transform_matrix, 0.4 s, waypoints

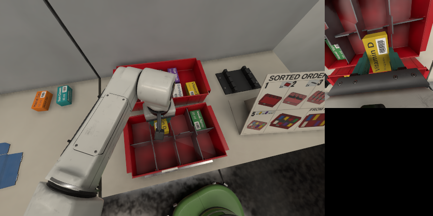R 655 111 944, 0 0 -100, 21 98 0, 50. Base. Head -24 65. Camera 498 170 1412, 39 -17 -90, -41 -91 0
matrix: -0.978 0.208 0.001 0.655 0.208 0.978 0.000 0.111 -0.001 0.000 -1.000 0.944; gripper: 0.050
base: 0.000 0.000 0.000
head: -0.421 1.130

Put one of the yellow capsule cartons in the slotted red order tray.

matrix: -0.978 0.208 0.001 0.656 0.208 0.978 0.000 0.111 -0.001 0.000 -1.000 0.889; gripper: 0.043
